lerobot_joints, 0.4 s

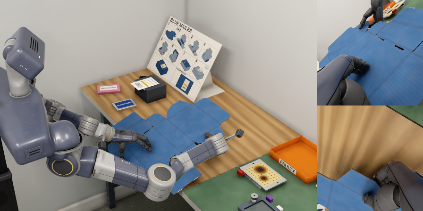R joints 34 74 -81 45 118 -56 91, 704 -131 70, 27 96 -6, 28 -14 -95, 0, tips 15 37 124, 21 51 125, 4 50 125, -12 50 122, -28 50 110. L joints 38 47 -100 118 -2 -72 62, 445 0 5, 32 -12 -94, -89 32 -34, 96, tips 15 12 123, 21 -106 124, 4 -107 125, -13 -107 122, -28 -104 102. Torso joints 517. Base. Camera -308 -1372 1221, 45 72 -53, 85 -53 0
{"right_j1.pos": 33.7, "right_j2.pos": 74.5, "right_j3.pos": -80.6, "right_j4.pos": 45.4, "right_j5.pos": 118.3, "right_j6.pos": -56.0, "right_j7.pos": 91.1, "right_grip.pos": 0, "right_thumb_x.pos": 15.2, "right_thumb_y.pos": 37.5, "right_thumb_z.pos": 124.2, "right_index_x.pos": 20.8, "right_index_y.pos": 50.8, "right_index_z.pos": 125.4, "right_middle_x.pos": 3.6, "right_middle_y.pos": 50.3, "right_middle_z.pos": 125.1, "right_ring_x.pos": -12.4, "right_ring_y.pos": 49.6, "right_ring_z.pos": 121.9, "right_little_x.pos": -28.3, "right_little_y.pos": 49.7, "right_little_z.pos": 109.5, "left_j1.pos": 38.4, "left_j2.pos": 46.8, "left_j3.pos": -100.3, "left_j4.pos": 118.4, "left_j5.pos": -2.1, "left_j6.pos": -72.4, "left_j7.pos": 62.3, "left_grip.pos": 100, "left_thumb_x.pos": 14.6, "left_thumb_y.pos": 12.2, "left_thumb_z.pos": 123.0, "left_index_x.pos": 20.8, "left_index_y.pos": -106.2, "left_index_z.pos": 124.0, "left_middle_x.pos": 3.9, "left_middle_y.pos": -106.6, "left_middle_z.pos": 125.1, "left_ring_x.pos": -12.5, "left_ring_y.pos": -106.9, "left_ring_z.pos": 121.5, "left_little_x.pos": -28.1, "left_little_y.pos": -104.4, "left_little_z.pos": 102.2, "t1.pos": 517.0, "forward.pos": 0.0, "left.pos": 0.0, "turn_left.pos": 0.0}

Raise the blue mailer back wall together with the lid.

{"right_j1.pos": 36.9, "right_j2.pos": 68.9, "right_j3.pos": -76.9, "right_j4.pos": 49.6, "right_j5.pos": 118.0, "right_j6.pos": -50.7, "right_j7.pos": 81.1, "right_grip.pos": 0, "right_thumb_x.pos": 17.0, "right_thumb_y.pos": 54.5, "right_thumb_z.pos": 118.0, "right_index_x.pos": 20.1, "right_index_y.pos": 42.5, "right_index_z.pos": 121.9, "right_middle_x.pos": 4.1, "right_middle_y.pos": 45.7, "right_middle_z.pos": 122.6, "right_ring_x.pos": -12.6, "right_ring_y.pos": 46.9, "right_ring_z.pos": 121.0, "right_little_x.pos": -27.8, "right_little_y.pos": 48.8, "right_little_z.pos": 109.4, "left_j1.pos": 32.6, "left_j2.pos": 51.2, "left_j3.pos": -87.4, "left_j4.pos": 115.2, "left_j5.pos": 19.2, "left_j6.pos": -78.2, "left_j7.pos": 56.7, "left_grip.pos": 100, "left_thumb_x.pos": 14.6, "left_thumb_y.pos": 12.1, "left_thumb_z.pos": 123.0, "left_index_x.pos": 21.1, "left_index_y.pos": -105.7, "left_index_z.pos": 124.2, "left_middle_x.pos": 3.6, "left_middle_y.pos": -105.5, "left_middle_z.pos": 125.6, "left_ring_x.pos": -12.5, "left_ring_y.pos": -106.9, "left_ring_z.pos": 121.5, "left_little_x.pos": -28.1, "left_little_y.pos": -104.4, "left_little_z.pos": 102.2, "t1.pos": 517.0, "forward.pos": 0.0, "left.pos": 0.0, "turn_left.pos": 0.0}
